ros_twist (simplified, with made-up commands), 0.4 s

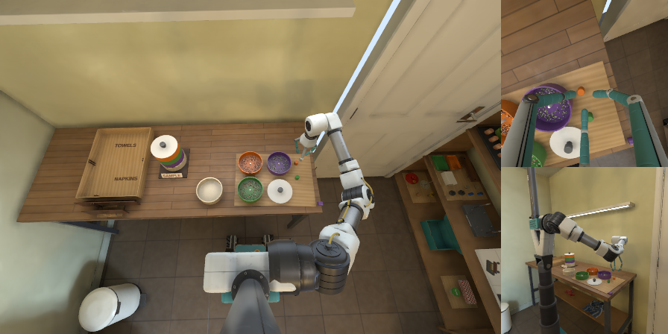R 582 -303 112, -1 0 -100, -77 -64 1, 39, tips 0 -26 199, 22 13 199, -22 13 200. Base. Camera 37 -10 1165, 41 0 -91, -1 -100 0

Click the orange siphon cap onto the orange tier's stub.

twist: {linear: {x: -0.001, y: 0.001, z: -0.014}, angular: {x: 0.00, y: 0.00, z: 0.00}}
gripper: {position: 0.040}
thumb: {thumb_x: 0.000, thumb_y: 0.000, thumb_z: 0.000}
index: {index_x: 0.000, index_y: 0.000, index_z: 0.000}
middle: {middle_x: 0.000, middle_y: 0.000, middle_z: 0.000}
cmd_vel: {linear: {x: 0.000, y: 0.000}, angular: {z: 0.000}}
